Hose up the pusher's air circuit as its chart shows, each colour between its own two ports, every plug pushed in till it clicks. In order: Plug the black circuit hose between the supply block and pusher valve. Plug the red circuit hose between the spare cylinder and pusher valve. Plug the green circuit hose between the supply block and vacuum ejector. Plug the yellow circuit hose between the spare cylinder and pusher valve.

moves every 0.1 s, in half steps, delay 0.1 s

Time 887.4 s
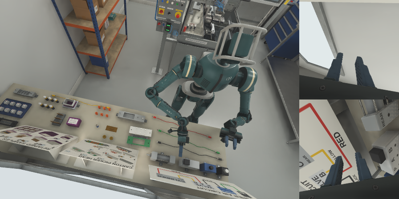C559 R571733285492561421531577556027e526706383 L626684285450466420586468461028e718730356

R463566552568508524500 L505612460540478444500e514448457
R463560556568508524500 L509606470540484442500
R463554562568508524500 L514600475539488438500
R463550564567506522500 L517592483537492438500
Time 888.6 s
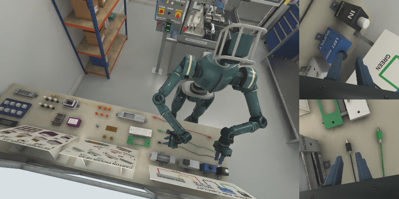C559 R554756312458590510523500597027e537702369 L641741277500579439510439421028e711704337

L549548525550514450500
L552544529553514456500
L551538531550512462500
L544530528545510467500
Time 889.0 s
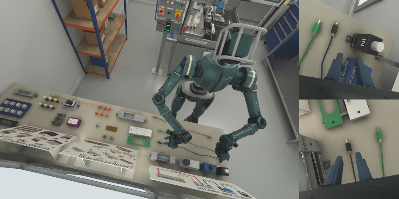C559 R554756312458590510523500597027e537702369 L653751283526592470484473405028e705701334

L535522522536508473500
L525516516525506481500
L514508508513502492500
L505502503504500497500
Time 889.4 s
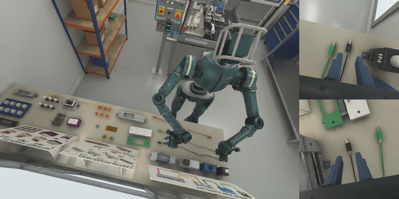C559 R554756312458590510523500597027e537702369 L659756287541591490477499403028e700701334

hold
hold
R496514501 L503512495
R490526502 L505526493
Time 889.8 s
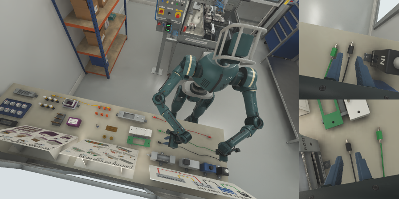C559 R554756312458590510523500597027e537702370 L660756287541590490477500403028e700701334

R484536503 L507536493500502500500
R484540503 L509538492
R484542503 L513538494
R484538503 L513538494
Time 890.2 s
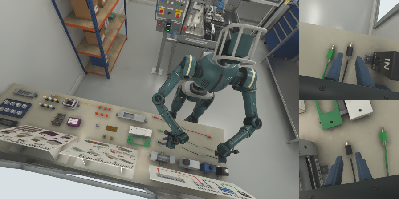C559 R551764313458590510523500597027e536705371 L661764285541590490476500403028e700704335

R484532503 L511534496
R486528503 L510528498
R490522502 L509520496
R494516501 L508516497
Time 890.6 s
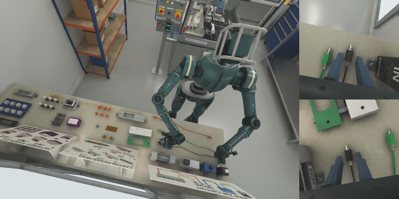C559 R548771313458590510523500597027e536707373 L664770285541591490476500403028e700707336

R496508501 L504508499
hold
L500500500
hold
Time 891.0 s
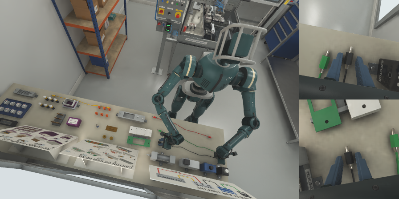C559 R547772313458590510523500597027e536708373 L665772284541591490476500403028e700707336

R500500500500500500473 L500500500500502500473
hold
hold
hold
hold
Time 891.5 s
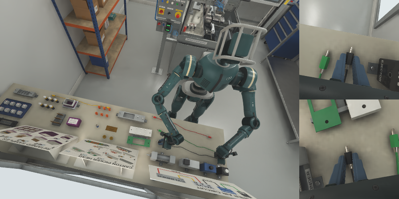C559 R547772313458590510523500597015e536708373 L665772284541591489475500403015e700707336

hold
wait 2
R504474501 L497474505
R511442502 L494442511e517474491
R519412503498494500500 L493412520500506500500e530462488
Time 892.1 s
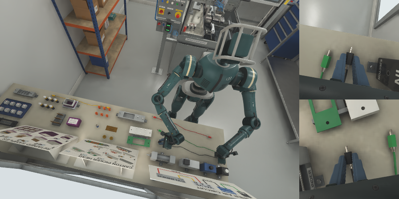C559 R548767314458590510523500597015e535706373 L664766285541590489475500403015e702705335

R529402505498482500500 L496402523500518500500e539460491
R543424502500458500500 L506424521500538500500
R553454500500438500500 L517452517502558500500
R559476499500430500500e487482505 L523476516502566500500
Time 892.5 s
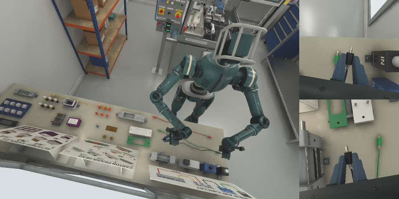C559 R557751314457590497495501600015e532700373 L665750290537590478450500413015e713698335

R561482499498426498500e485482507 L521482514500568500500
R559484499498426498500 L519484515500568500500
R561484501498426498500 L519482515500568500500
R563482501500428498500 L521484514500568500500
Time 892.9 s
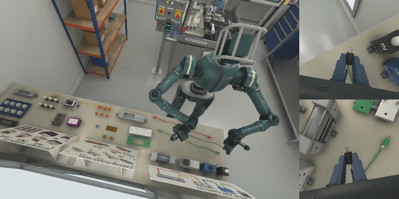C559 R570747314467590473443503582015e529696374 L669746294522590463414500449015e729694340

R563482501500426498500 L521484516500568500500
R564484502498426498500 L520484519500568500500
R567488500497430496500 L515486517500566500500
R582504481497440494500 L500504512500556500500
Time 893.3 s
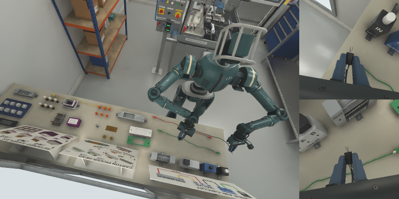C559 R584743315486590459409505541015e527694375 L674743298501590457400500497015e744690348

R600526459497452492500 L484526503500544500500
R603548440496474491500 L470548493502524502500
R595558430498490488500 L463556485502508502500
R572560428498498488500 L462548472
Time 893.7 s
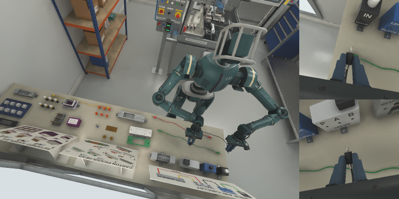C559 R605752303502590456402512518015e540700366 L668752297491591459402499518015e742693348

R548558430 L469536463
R522548441497502496500 L478518459498500502500e470504481
R502534455 L489506463
R494518477 L496498476
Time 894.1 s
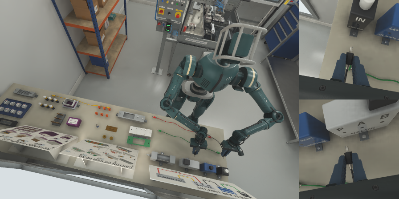C559 R612762291506589455403515518015e550704362 L663757288491590458402498518015e736695344

R495506493
hold
hold
hold
R499500494
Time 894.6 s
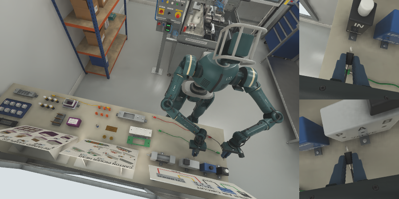C559 R611763290505589455403515519015e551705362 L663756287491590458402498518015e735695344

R500502490
R500500490
R500500490
R498500488502500500500
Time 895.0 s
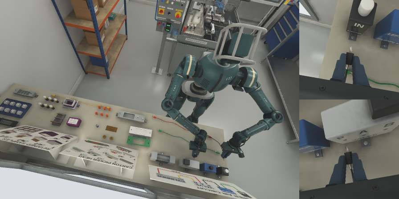C559 R611763288505589455403515519015e552704361 L663756287491590458402498518015e735695344

R498500488
R498500488
R498500490
R498500488
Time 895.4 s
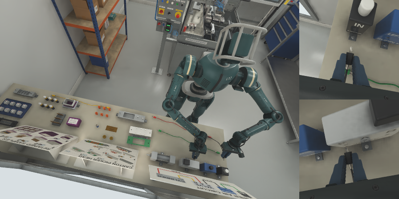C559 R610763285505590456403515519015e554704360 L663756287491590458402498518015e735695344

R498498488
R498498488
R495500487
R495500485
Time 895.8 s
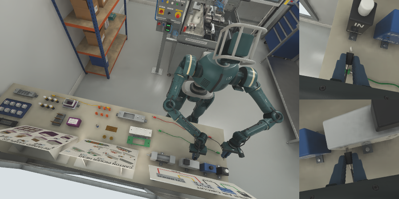C559 R610763284506590456403515519015e555704360 L663756288491590458402498518015e735695344

R494500481
R494500481
R494500477
R493500475
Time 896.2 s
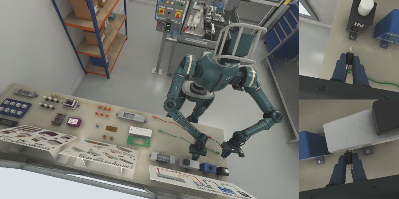C559 R610763282506590457403515519015e556703359 L663756288491590458402498518015e735695344

R493500473
R494500477
hold
R494500479
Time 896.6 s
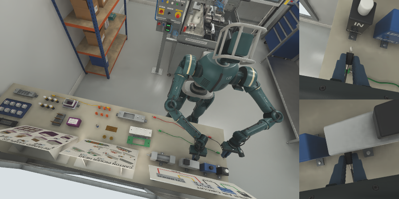C559 R610763282506591458403515519015e557703359 L663756288491590458402498518015e735695344

R495500485
R496500489
R497500494494500499500
R500500498
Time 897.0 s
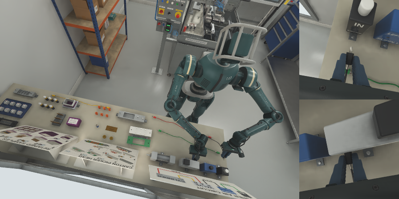C559 R610763282506590457403515518015e556704359 L663756287491590458402498518015e735695344

R500500502
hold
hold
hold
R500500502500500500512
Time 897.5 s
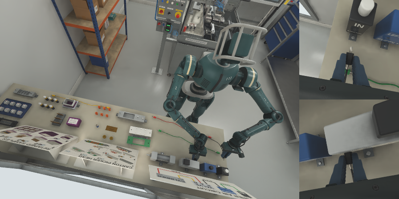C559 R610763282506589455403516518015e555704360 L663756287491590458402498518015e735695344

hold
hold
hold
R498498502 L498500500
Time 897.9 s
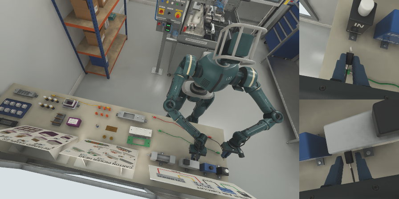C559 R610763282506589455403516518027e555704360 L663756287491590458402498518015e735695344

R498480511 L478504502
R496456523500502500500 L452508505501500504500
R478446547502516502500 L424512506501500506500
R454448572504532501500e443478521 L402514508502500510500
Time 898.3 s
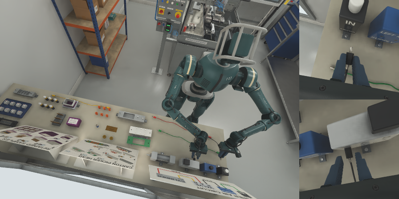C559 R608756287504590456404515523027e550701361 L654758288489590459402496518015e729697341

R431458588504548501500e436484530 L396516507502502510500
R417474599507560503500e439492536 L403516504501502508500
R411484604507566503500 L428516493501500506500
R409486604507568503500 L456516484501500504500
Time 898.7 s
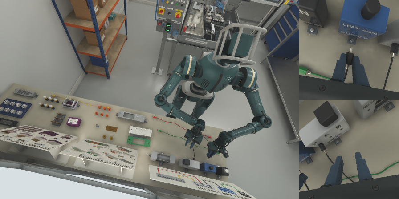C559 R591748308485591461421513560027e536699369 L634761288483590460402490518015e713702336

R410492606509570504500 L481510485
R411500610509570504500 L495504493500500502500
R412512610509570504500e451504556 L500500498
R412522608509568502500e450488558
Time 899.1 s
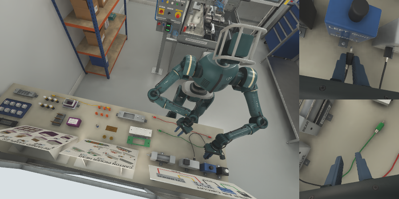C559 R572748331467592478460508591027e525700380 L631763286482590460402488518015e710702336

R414530607509568502500e448474560
R416532607509568504500e451478566
R425532599507562505500e460490568
R434530592507556503500
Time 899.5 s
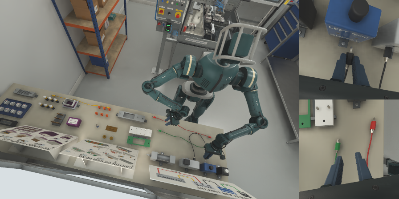C559 R554754353460592501507503600027e515696394 L631763286482590460402488518015e711702336

R448522573506544501500
R461516552504532501500
R479510528502518502500
R494504511
